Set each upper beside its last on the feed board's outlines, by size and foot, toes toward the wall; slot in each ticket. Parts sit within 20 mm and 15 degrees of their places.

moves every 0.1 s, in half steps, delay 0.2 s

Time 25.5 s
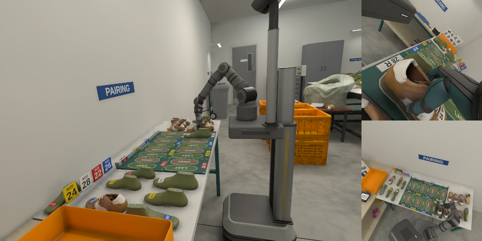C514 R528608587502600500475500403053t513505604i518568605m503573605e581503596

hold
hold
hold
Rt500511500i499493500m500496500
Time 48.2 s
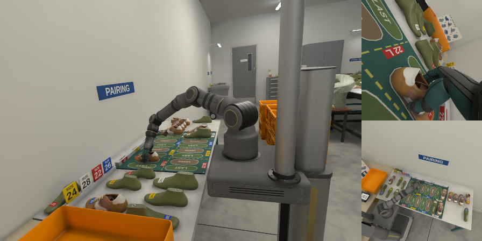C514 R443612489477597506475500403044t512508605i518564605m503565606e516531474

R500490500t500499500i500502500m500502500
R500478500t500498500i500502500m500503500
R500454500t500495500i500507500m500507500
R500430498t500496500i500508500m500507500
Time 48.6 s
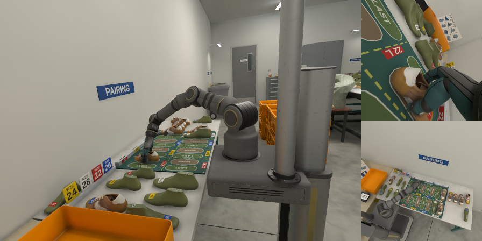C514 R443611489477597506475500403049t512506605i518567605m503567606e516531474

R497408488t500499500i500506500
R493400471500500498500t500502500
R486406442499502494500
R479422413498502490500
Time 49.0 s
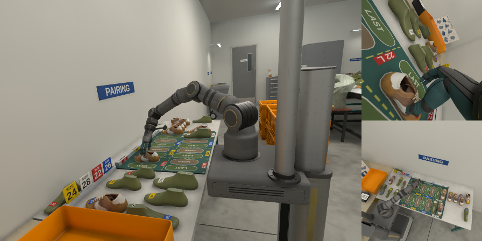C514 R443600488477597506475500403059t512502605i518574606m503574606e518525473

R473446389497504488500
R470466376497504486500
R468482370496506483500
R467492366494506483500
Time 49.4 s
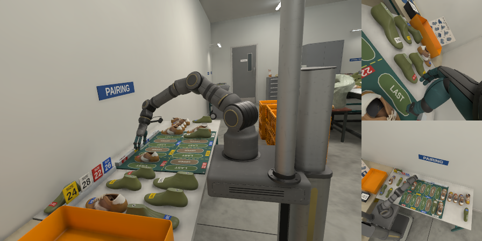C514 R439589474482598505473500404058t512504605i518575606m503575606e518515467

R467500366494506483500
R468506368494506483500
R469516372494504485500
R471528380495504487500
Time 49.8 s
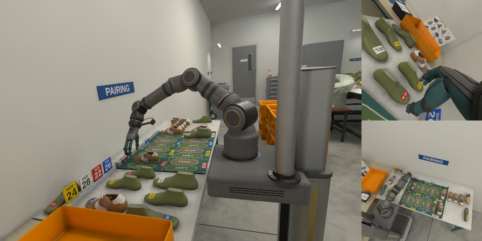C514 R434587453492600503470500405058t512504605i518575606m503575606e514511460

R476544401496502491500
R482552426499502494500
R489550455499502496500
R495540479
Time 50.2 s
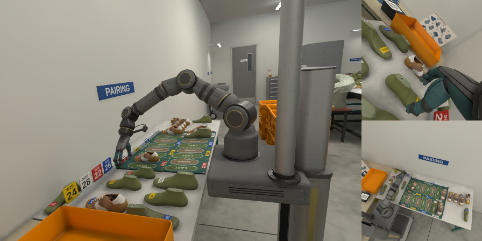C514 R430592434499600501468500405058t512504605i518575606m503575606e508512453

hold
hold
hold
R500500500
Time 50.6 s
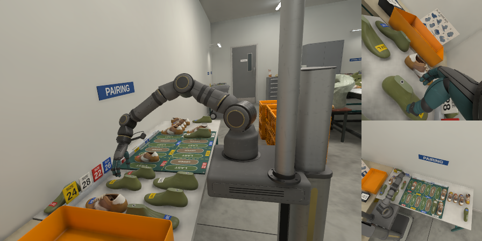C514 R429598430500600500467500406058t512504605i518575606m503575606e504516452

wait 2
R500506500
R500516500498498500500
R500534500
R500548498
R500558498
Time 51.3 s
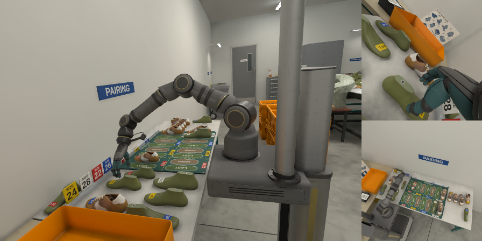C514 R429599430500600500468500405058t512504605i518575606m503575606e504516452

R500558498
R500552500
R500542502
R500530502
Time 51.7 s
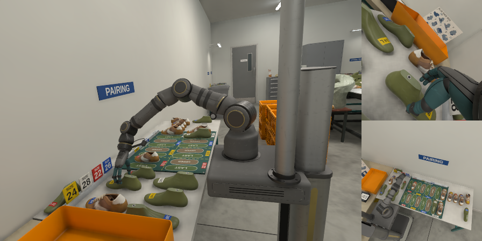C514 R429608430500600500468500405058t512504605i518575606m503575606e502521453

R500520500
hold
R500504500
hold
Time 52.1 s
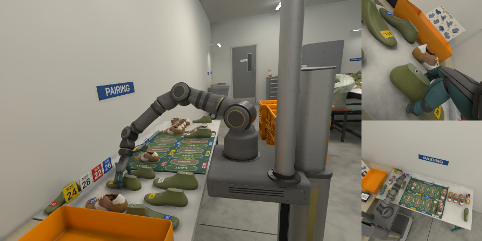C514 R429614430500600500468500405058t512504605i518575606m503575606e500525454

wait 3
R500498502
hold
hold
Rt500503500i500496500m500495500
hold
Rt500504500i500496500m500495500
Rt500503500i500496500m500495500
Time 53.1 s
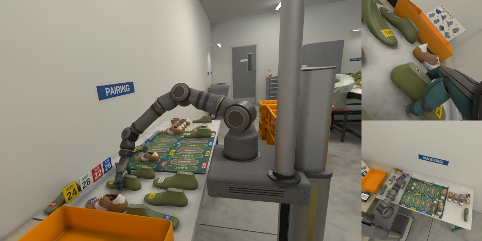C514 R429614430500600500468500405057t512505605i518574606m503574606e500525454

Rt500503500i500496500m500494500
Rt500503500i500496500m500494500
Rt500504500i500495500m500499500
Rt500499500i500495500
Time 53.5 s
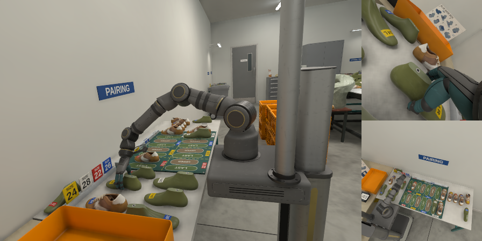C514 R429614430500600500468500405047t513508605i518568606m503567606e500525454

Ri500498500m500500499
Rt501509499i500494499m500495499
Rt501520497i500489498m500492498
Rt502527495i499485497m500490498
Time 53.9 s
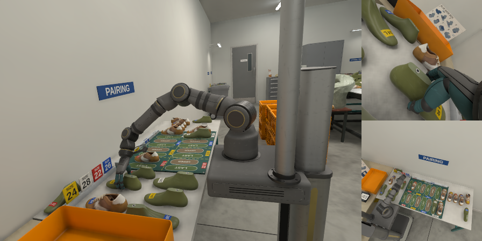C514 R429614430500600500468500405045t513508605i518565606m503566606e500525454

R500492500
R500480500t502526494i499483496m500489497
R500458502i500483496
R502430501t501526494m501489497
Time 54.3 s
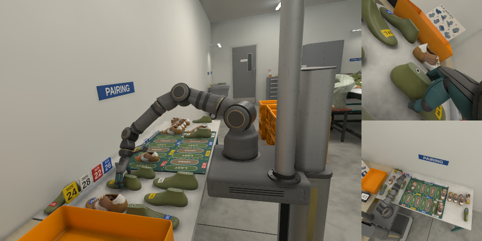C514 R429614430500600500468500405041t513511605i517564605m503564605e500525454

R511406510
R526392522
R550398543500498500500
R573416564
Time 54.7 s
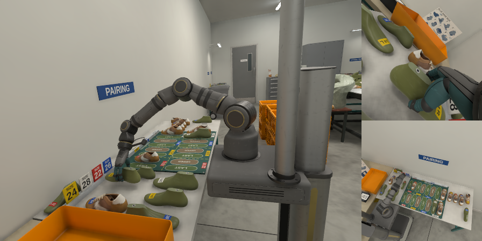C514 R429603430500600500468500405041t513511604i518564605m504564605e503520453

R594442580
R605466592500498500500
R610484597500496498500
R612494598
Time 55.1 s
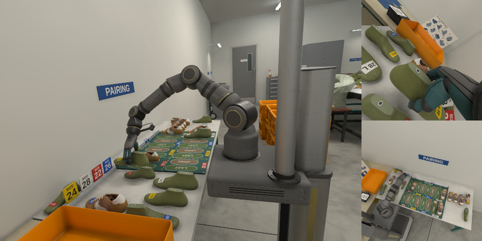C514 R441590440499600500469500405041t513511604i518564605m504564605e513508456

R612498598500496498500e563470515
R612498598
R612498598
R613500600500496498500
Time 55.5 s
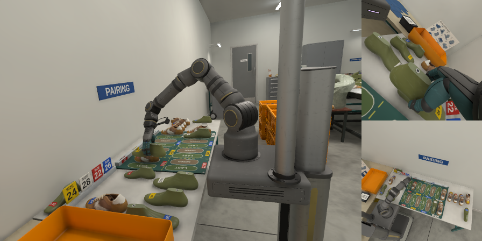C514 R458589456499600500470500404041t513511604i518564605m504564605e525501460

R612500598
R612500598
R612500598502498500500
R612502598502496500500
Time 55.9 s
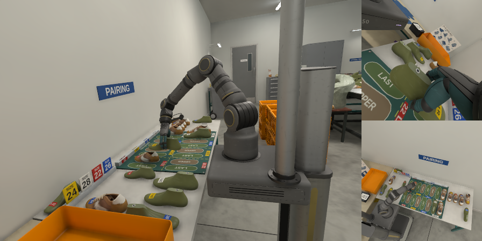C514 R476589471500600500472499404041t513511605i518564605m504564605e534499462

R604506590
R592510581
R570516561
R547518542
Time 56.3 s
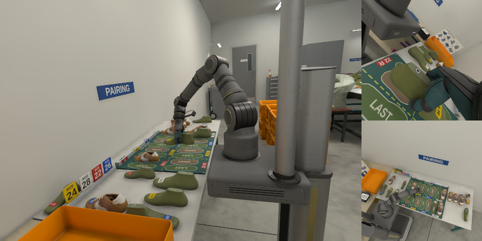C514 R494590487499600500474500404041t513511605i518564605m504564605e541499465

R526518522
R513510511
hold
hold
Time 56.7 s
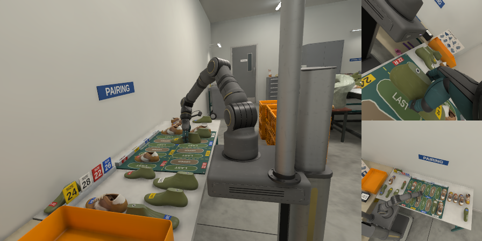C514 R502593493500600500474500403041t513511605i518564605m504564605e544501468

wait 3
R498498499
hold
hold
R498508499
R498522499498498500500
R497544497
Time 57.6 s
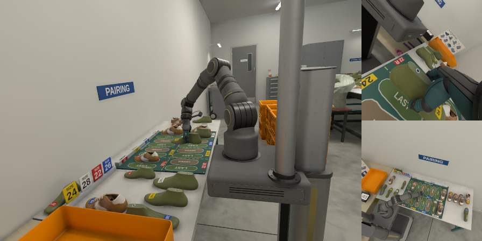C514 R502593494500600500474500403041t513511605i518564605m504564605e544501469

R497562497
R497570497
R498570499
R500560500
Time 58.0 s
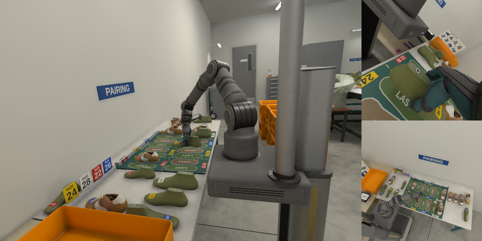C514 R502599493500600499475499403041t513511605i518564605m504564605e543504471

R500550500
R500536500
R500524500
hold
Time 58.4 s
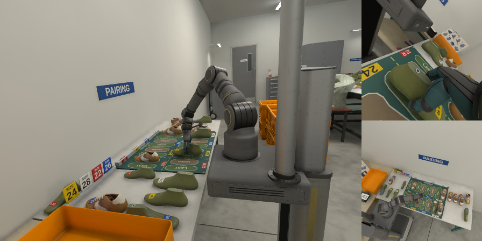C514 R502610493500600499475499403041t513511605i518564605m504564605e542510475

hold
hold
Rt501520497i499487498m500491498
Rt500507499i500496499m500497499
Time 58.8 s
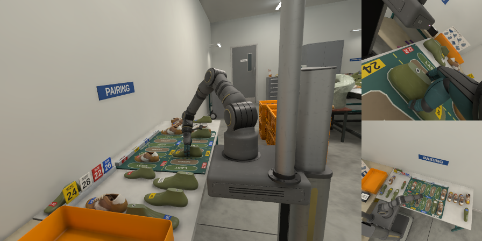C514 R502613493500600500475500403041t513510605i518564606m503564606e541512476

R498498500t500499500i500501500m500501500
Rt500499500i500501500m500501500
R498490500t500499500i500502500m500502500
R500476498t500498500i500502500m500502500
R500450498t500496500i500506500m500506500
R498426499i500507500m500506500
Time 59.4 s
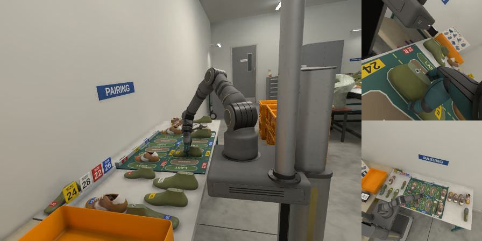C514 R502612493500600499475499403046t513508604i518566605m503566606e541512476

R488404493t500498500i500505500
R473394482
R447404461t500501500
R424422440
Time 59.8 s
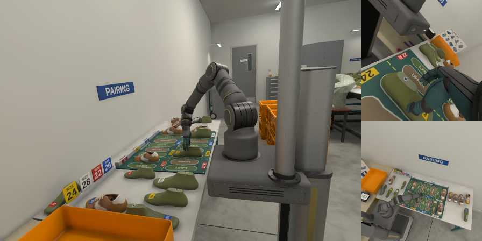C514 R501600493500600500475500403055t513505605i518573606m503572606e543506472

R404448427
R394468419
R388486414
R388494414500500500500
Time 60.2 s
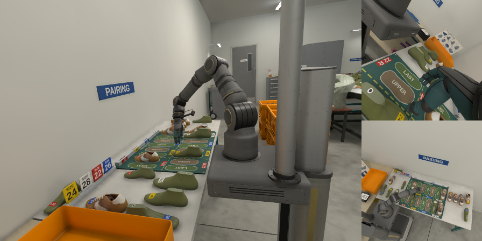C514 R489588484500600500475500403054t513506605i518573606m503572606e540499465

R388498412
R386500413
R386502413500500500500
R386506414
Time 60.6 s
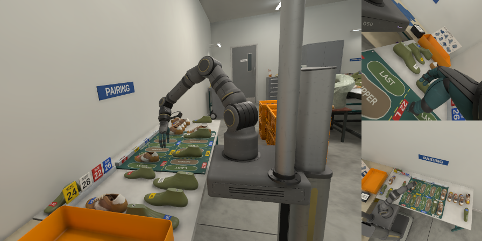C514 R471587470500600500475500403054t513506605i518573606m503572606e533499463

R391518415
R396532420
R416550434
R439560451
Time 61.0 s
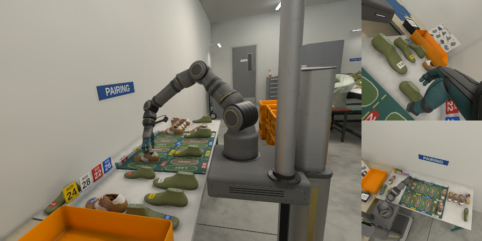C514 R453589456501600500475500403054t513506605i518573606m503572606e523504461

R464556472
R482544486
R493526496
hold
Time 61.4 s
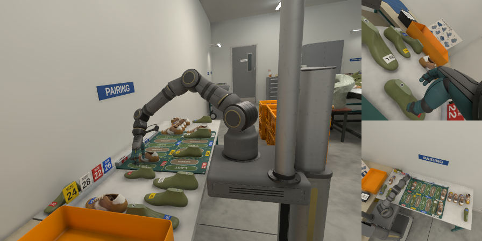C514 R443597449501600500475500403054t513506605i518573606m503572606e513512460

hold
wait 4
R502498501
hold
hold
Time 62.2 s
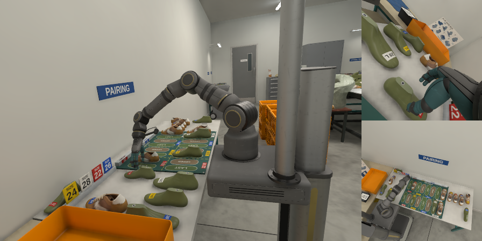C514 R443600448500600500475500403054t513506605i518573606m503572606e512514460

hold
R500506502
R500516502
R498532500
R498544500
R498552500
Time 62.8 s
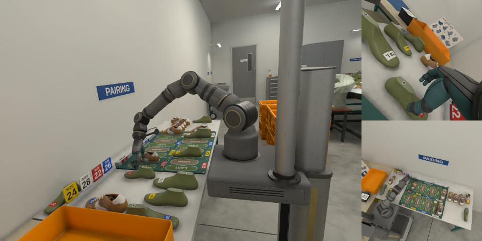C514 R443601448500600500475500403054t513506605i518573606m503572606e512514461

R500554500
R500548500
R500540500
R500528500
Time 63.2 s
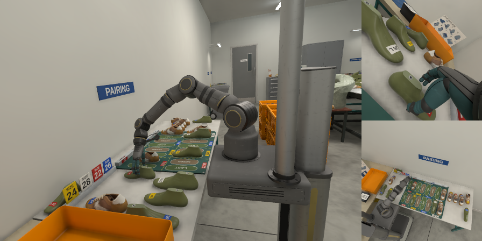C514 R443609448501600500475500403054t513506605i518573606m503572606e510518462

R500518500
R500510500
hold
hold
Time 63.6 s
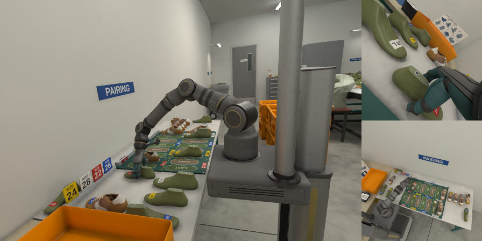C514 R443614448501600500475500403054t513506605i518573606m503572606e509522463

hold
Rt500503500i500498500m500497500
Rt500505500i500496500m500495500
Rt500505500i500496500m500495500
Rt500505500i500495500m500495500
Rt500504500i500495500m500495500
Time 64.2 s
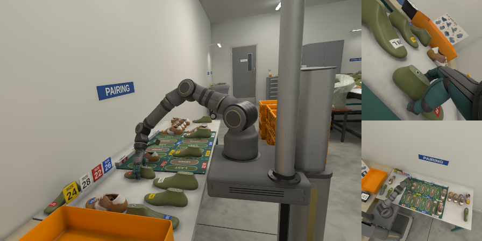C514 R443614448500600500475500403050t513508605i518571606m503570606e508522463

Rt500499500i500495500m500494500
Ri500495500m500497500
Ri500494500m500500499
Ri500494500
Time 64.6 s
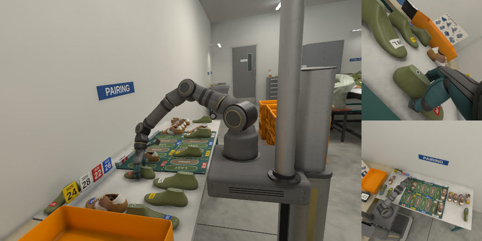C514 R443614448500600500475500403041t513511605i518565606m503565606e508522463

Rt500506499i500497499m500497499
Rt501517498i500493498m500493499
Rt502526495i499487496m500491498
R500498502t502526495i499485496m500492498
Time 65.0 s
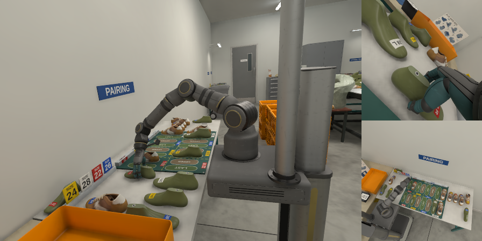C514 R443614448500600500475500403041t513509604i518561606m503564605e508522463

R500490502t502526494i499484496m500490498
R500478502
R500454500
R502432500
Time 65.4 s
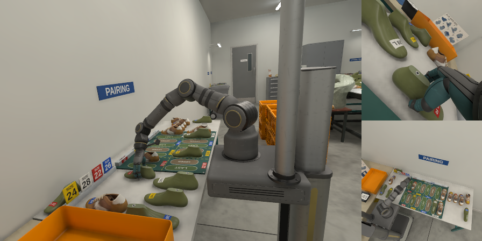C514 R443614449500600500475500403037t513512604i517561605m503562605e508522463

R513410501
R530400505
R557406513
R585422518
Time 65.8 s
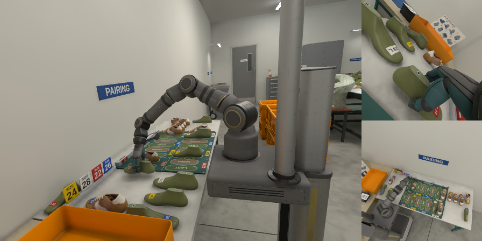C514 R443605449500600500475500403037t513512604i517561605m503562606e511516462

R607444523500500500500
R622464526
R628482528500502500500
R632494527
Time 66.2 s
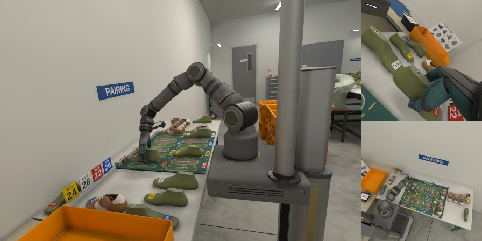C514 R454592451500600500475500403037t513512604i517561605m503562606e522504460

R630502528
R626506527t500525494m501490497
R611512524
R591516519
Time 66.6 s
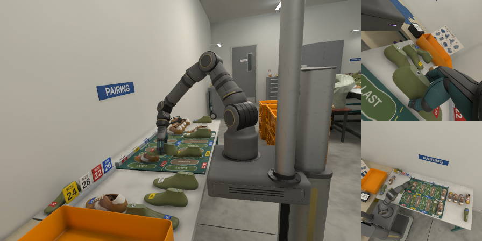C514 R475590455499600500474500403037t513512604i517561605m503562606e535494457

R563518513
R539518509
R520512505
hold
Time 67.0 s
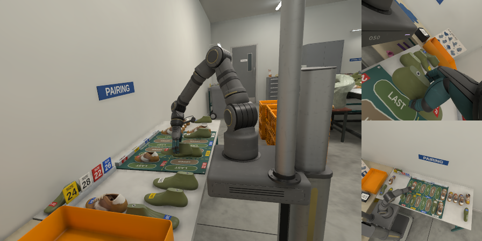C514 R490592459499600500474500403037t512512604i517561605m504562606e542491455

hold
hold
R498508500
R498520500
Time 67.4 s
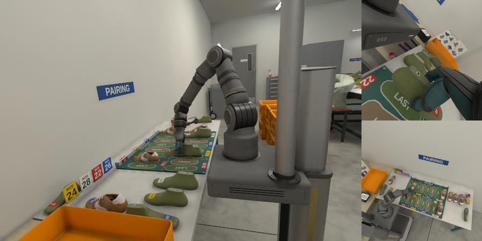C514 R493594459500600500474500403037t512512604i517561605m504562606e542491455

R498542499500500502500
R498560499
R498570499
R498568500
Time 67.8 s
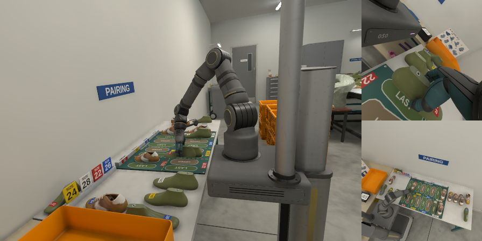C514 R493598459499600500474500403037t512512604i517561605m504562606e542492457

R498560500
R500548500
R500534500
R500522500
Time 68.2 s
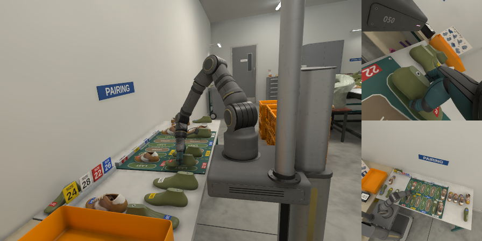C514 R493609459499600500474500403037t512512604i517561605m504562606e539499464

hold
Rt502525494i500484496m500489496
hold
R500500500
